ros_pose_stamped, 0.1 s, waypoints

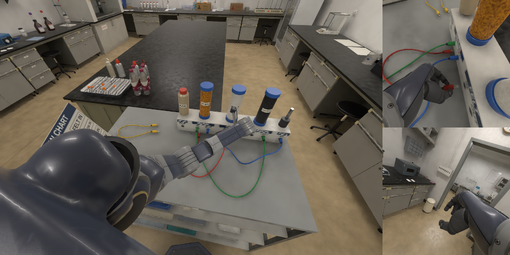R 198 -542 261, -11 -53 -84, -56 -66 50, 15, tips 15 26 124, 15 69 126, 7 43 74, -10 40 66, -22 39 59. L 636 249 47, 58 6 -81, 59 -72 36, 3, tips 16 -35 124, 16 -60 125, 7 -45 62, -10 -43 56, -22 -42 51. Base. Head 39 46. Camera 96 50 693, 54 44 -72, 63 -78 0
right_pose: {position: {x: 0.1978, y: -0.5415, z: 0.2609}, orientation: {x: 0.912, y: -0.296, z: 0.030, w: 0.283}}
right_gripper: {position: 0.0153}
right_thumb: {thumb_x: 0.0151, thumb_y: 0.0256, thumb_z: 0.1241}
right_index: {index_x: 0.0151, index_y: 0.0686, index_z: 0.1257}
right_middle: {middle_x: 0.0066, middle_y: 0.0433, middle_z: 0.0737}
right_ring: {ring_x: -0.0098, ring_y: 0.0404, ring_z: 0.0660}
right_little: {little_x: -0.0215, little_y: 0.0393, little_z: 0.0594}
left_pose: {position: {x: 0.6355, y: 0.2486, z: 0.0469}, orientation: {x: 0.880, y: 0.364, z: 0.292, w: 0.085}}
left_gripper: {position: 0.0029}
left_thumb: {thumb_x: 0.0164, thumb_y: -0.0348, thumb_z: 0.1240}
left_index: {index_x: 0.0160, index_y: -0.0602, index_z: 0.1250}
left_middle: {middle_x: 0.0066, middle_y: -0.0451, middle_z: 0.0625}
left_ring: {ring_x: -0.0101, ring_y: -0.0427, ring_z: 0.0559}
left_little: {little_x: -0.0219, little_y: -0.0417, little_z: 0.0508}
base: {forward: 0.0000, left: 0.0000, turn_left: 0.000}
head: {pan: 0.679, tilt: 0.802}

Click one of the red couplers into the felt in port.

right_pose: {position: {x: 0.1979, y: -0.5416, z: 0.2609}, orientation: {x: 0.912, y: -0.296, z: 0.030, w: 0.283}}
right_gripper: {position: 0.0151}
right_thumb: {thumb_x: 0.0142, thumb_y: 0.0255, thumb_z: 0.1239}
right_index: {index_x: 0.0149, index_y: 0.0700, index_z: 0.1259}
right_middle: {middle_x: 0.0066, middle_y: 0.0435, middle_z: 0.0739}
right_ring: {ring_x: -0.0099, ring_y: 0.0401, ring_z: 0.0652}
right_little: {little_x: -0.0215, little_y: 0.0388, little_z: 0.0597}
left_pose: {position: {x: 0.6455, y: 0.2518, z: 0.0472}, orientation: {x: 0.883, y: 0.358, z: 0.292, w: 0.089}}
left_gripper: {position: 0.0000}
left_thumb: {thumb_x: 0.0162, thumb_y: -0.0469, thumb_z: 0.1200}
left_index: {index_x: 0.0176, index_y: -0.0487, index_z: 0.1210}
left_middle: {middle_x: 0.0066, middle_y: -0.0452, middle_z: 0.0625}
left_ring: {ring_x: -0.0102, ring_y: -0.0429, ring_z: 0.0556}
left_little: {little_x: -0.0215, little_y: -0.0417, little_z: 0.0508}
base: {forward: -0.0001, left: -0.0001, turn_left: 0.000}
head: {pan: 0.675, tilt: 0.802}
